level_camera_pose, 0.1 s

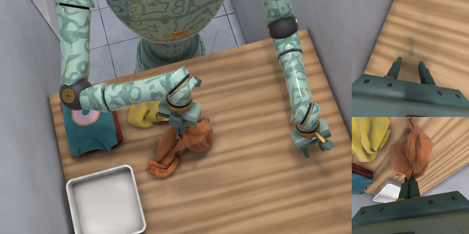R 1 1092 245, 2 94 -34, 94 -13 -31, 3. L 442 1242 205, 38 84 -39, -89 22 -39, 44. Base. Camera 1302, -1 97 25, 100 1 0
R500773311502594466594487469003 L610810301538584461411522461044 B500500500

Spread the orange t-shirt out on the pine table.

R494772314504596472589484457003
